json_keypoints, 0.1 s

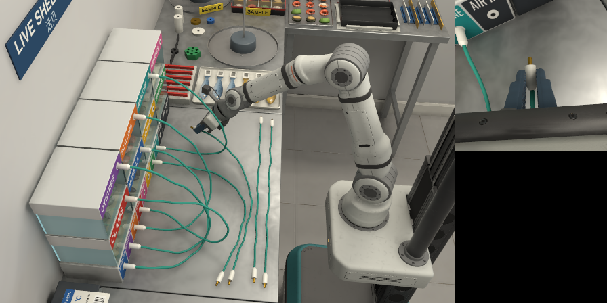R 630 -190 62, 61 -14 -78, -31 -95 -7, 12. Base. Camera 423 950 1181, 6 -68 -73, -99 -10 1
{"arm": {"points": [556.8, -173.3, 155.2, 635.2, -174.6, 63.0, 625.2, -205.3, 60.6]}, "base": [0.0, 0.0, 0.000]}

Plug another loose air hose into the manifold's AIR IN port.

{"arm": {"points": [580.3, -174.6, 142.8, 658.4, -168.6, 51.3, 655.3, -188.3, 49.6]}}
